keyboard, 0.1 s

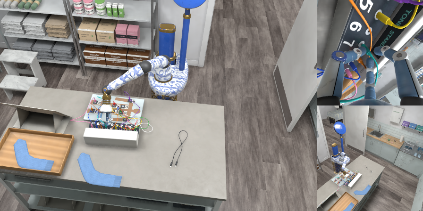R -362 1705 1256, -3 70 -72, -3 -72 -70, 20, tips 0 -18 147, 16 9 147, -16 9 147. Base. Camera 1796, 1 76 65, 100 -1 0

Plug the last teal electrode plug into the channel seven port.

> a1 x11
